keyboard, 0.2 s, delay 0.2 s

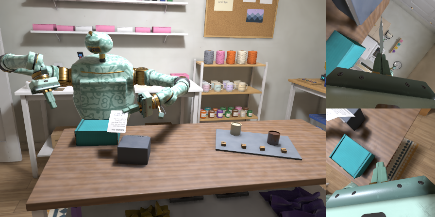R -468 341 1043, 41 86 -30, -61 2 -79, 0. L -155 358 1039, -87 22 -45, -2 -91 -41, 0. Base. Camera 528, 1 31 95, 100 -2 0

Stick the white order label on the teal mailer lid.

L> a36 f2 w10 q1 z2
